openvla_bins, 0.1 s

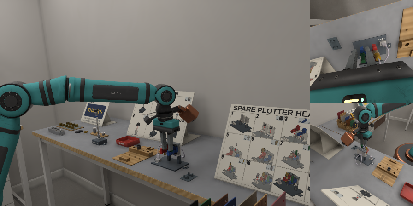R 53 185 1150, 8 98 19, -70 -8 71, 24. Camera 491, -8 -98 -18

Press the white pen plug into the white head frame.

125 119 124 128 128 128 57
